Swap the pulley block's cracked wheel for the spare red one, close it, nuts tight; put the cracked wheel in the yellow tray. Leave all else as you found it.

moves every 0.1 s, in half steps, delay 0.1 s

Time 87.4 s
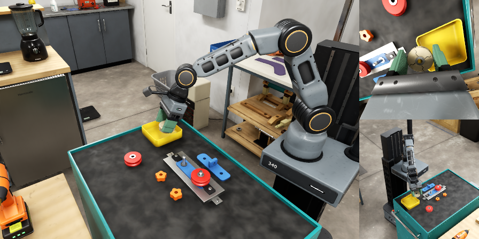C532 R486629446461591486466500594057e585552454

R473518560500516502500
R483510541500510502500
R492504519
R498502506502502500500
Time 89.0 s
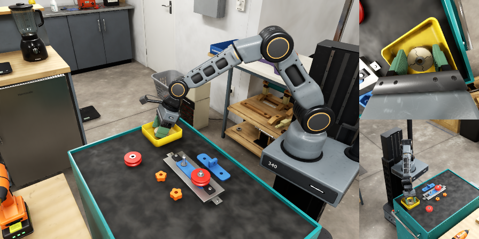C532 R481644458459591490476500597057e576558459

hold
R500504500500500500510
hold
hold
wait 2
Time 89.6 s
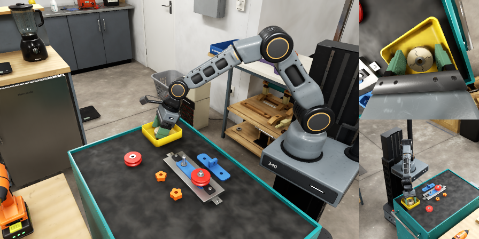C532 R481645458459591490476500597067e575558459

hold
R500488500
R500472500
R500460498500500500511
R496456494
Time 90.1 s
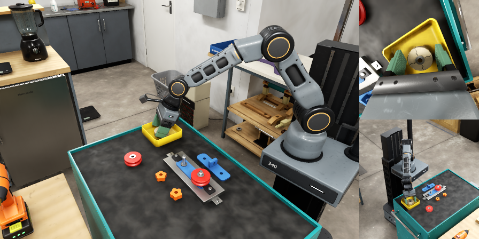C532 R481642458459591490476500597067e577557459

R488460477500496500500
R473468454500492500500
R461480433500490500500
R454488418498486500500
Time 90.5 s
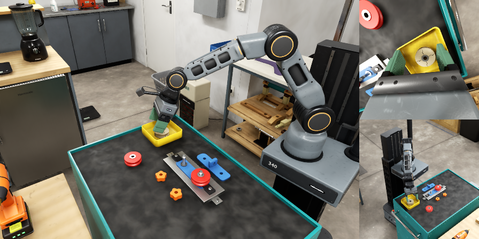C532 R478634453459591489473500596077e577557457

R451494412498484502500
R449496410500484502500
R453500412500484502500
R454502416498484502500
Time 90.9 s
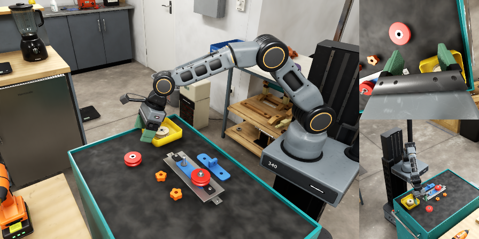C532 R467632434460590484463500593078e569564451

R461502431498488502500
R472502450500492502500
R484500471500494502500
hold
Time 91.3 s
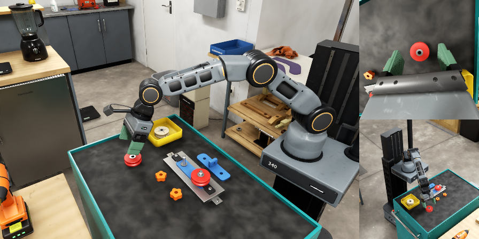C532 R459632419461590480454500589078e561574445

hold
hold
R500500500
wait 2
R502516502
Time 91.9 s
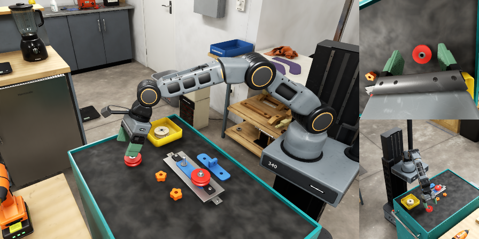C532 R458632418461590480453500588078e560575444

R502534504
R502544504
R502544504500502500500
R502538502
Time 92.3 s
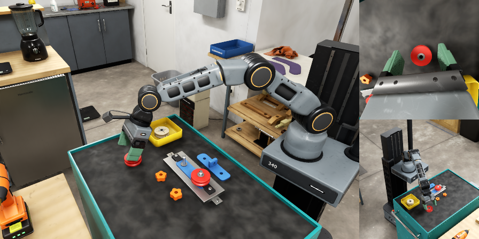C532 R458638419461590480453500588078e560576444

R500530502500500500460
R500518500500500500460
R500508500500500500460
hold
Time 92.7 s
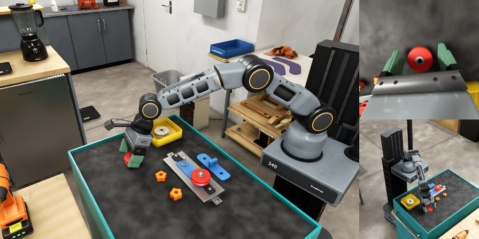C532 R459645419461590480454500589078e559577444

hold
R500500500500500500460
R500500500500500500460
R500500500500500500490
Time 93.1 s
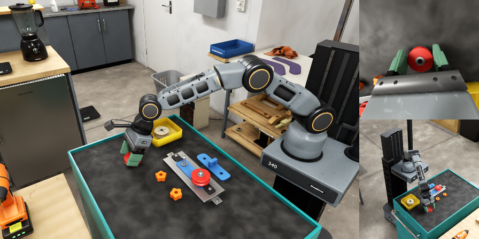C532 R459645419461590480454500589057e559577444

R500500500500500500490
R500500500500500500490
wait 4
R504482498
R512464497
R537450493500496500500
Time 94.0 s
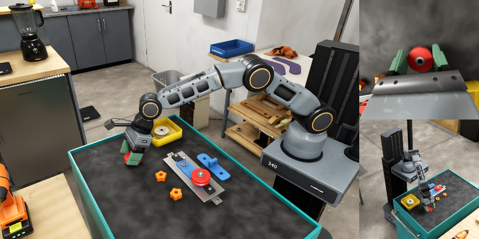C532 R459643419461590480454500589057e559576444

R563448487500494500500
R586450483500492500500
R598456479500490500500
R604462480500488498500
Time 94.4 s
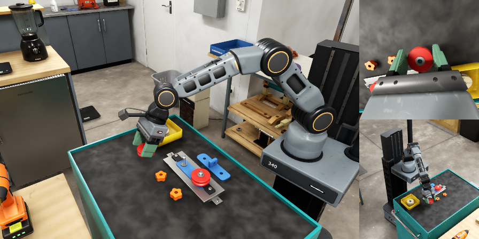C532 R474632416461590478450500586057e570564445

R604468478500488498500
R600480480500490500500
R590490481500492500500
R563506487500494498500
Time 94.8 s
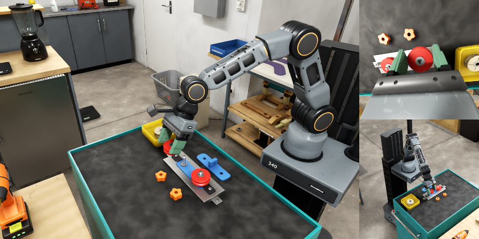C532 R495626411463589475443499582057e587551446

R535518491
R512516497
hold
R502498500
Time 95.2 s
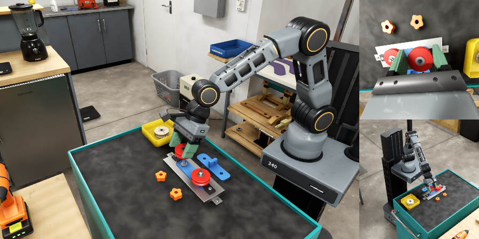C532 R502629410464590474442500581057e593549447

hold
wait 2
R498510500
R498520500
R500526500
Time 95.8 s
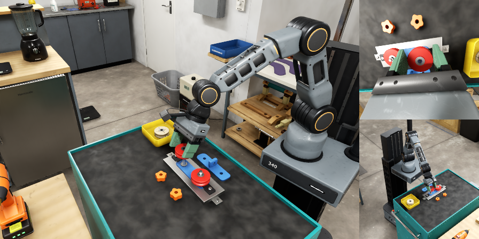C532 R502629410464590474442500581057e593549447

R502522502
R500514500
R500504500
hold
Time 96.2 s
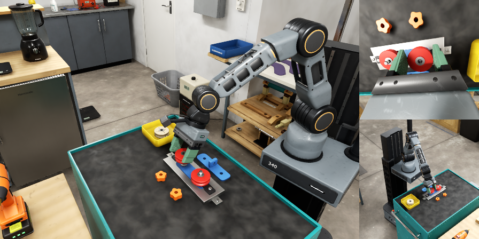C532 R502634410464590474442500581057e591550446

hold
hold
R500512500
R500526500
R500532500
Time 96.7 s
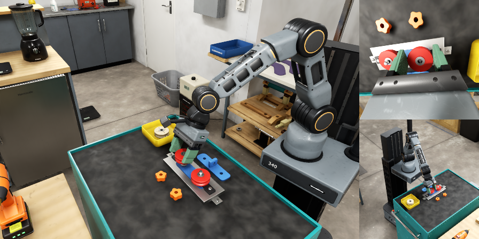C532 R502635410464590474442500581057e591550446

R500528500
R500516500
hold
hold
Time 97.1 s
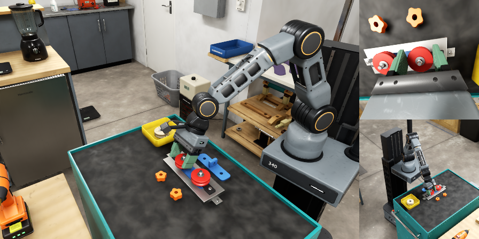C532 R502639410464590474442500581057e589551445

R500504500
R500500500500500500515
hold
hold
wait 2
